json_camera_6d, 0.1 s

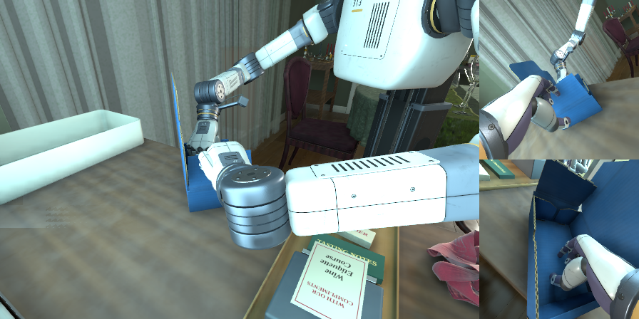R -75 28 694, 11 90 43, -24 44 -86, 24, tips 14 21 123, 15 76 125, 7 44 74, -10 40 66, -21 39 60. L -24 38 482, -18 43 88, 21 90 -39, 34, tips 15 -13 124, 15 -81 125, 6 -43 74, -10 -40 66, -22 -39 60. Camera 1099, 2 -88 -47
{"right": {"position": [-0.075, 0.028, 0.694], "rotation": [0.963, 0.008, -0.268, -0.243, 0.443, -0.863], "gripper": 0.024, "thumb": [0.014, 0.021, 0.123], "index": [0.015, 0.076, 0.125], "middle": [0.007, 0.044, 0.074], "ring": [-0.010, 0.040, 0.066], "little": [-0.021, 0.039, 0.060]}, "left": {"position": [-0.024, 0.038, 0.482], "rotation": [0.962, -0.113, 0.249, 0.208, 0.895, -0.394], "gripper": 0.034, "thumb": [0.015, -0.013, 0.124], "index": [0.015, -0.081, 0.125], "middle": [0.006, -0.043, 0.074], "ring": [-0.010, -0.040, 0.066], "little": [-0.022, -0.039, 0.060]}}

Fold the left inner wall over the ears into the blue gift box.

{"right": {"position": [-0.073, 0.042, 0.707], "rotation": [0.962, 0.000, -0.274, -0.244, 0.454, -0.857], "gripper": 0.039, "thumb": [0.017, 0.008, 0.125], "index": [0.014, 0.080, 0.126], "middle": [0.007, 0.044, 0.074], "ring": [-0.010, 0.040, 0.066], "little": [-0.021, 0.039, 0.060]}, "left": {"position": [-0.032, 0.034, 0.506], "rotation": [0.962, -0.114, 0.249, 0.199, 0.915, -0.351], "gripper": 0.037, "thumb": [0.015, -0.012, 0.125], "index": [0.015, -0.085, 0.125], "middle": [0.006, -0.043, 0.075], "ring": [-0.010, -0.041, 0.066], "little": [-0.021, -0.039, 0.060]}}
